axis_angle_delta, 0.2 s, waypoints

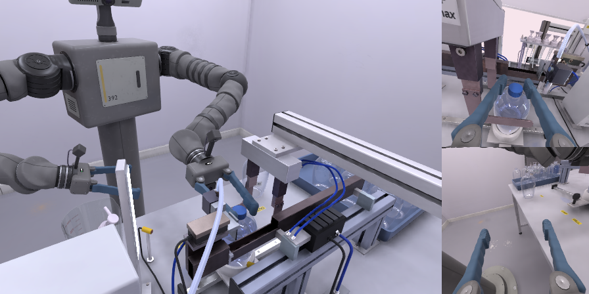R 361 -147 87, 33 89 -31, 94 -35 0, 124. L 751 -105 188, 96 -20 -17, -21 -98 1, 40. Camera 1012 -469 564, -60 66 -45, 72 69 5

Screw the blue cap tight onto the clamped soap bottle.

right position: 0.0 0.0 0.0; rotation: 0.11 0.43 -0.90 0.4
left position: -0.1 0.1 0.0; rotation: 0.03 0.02 1.00 19.5
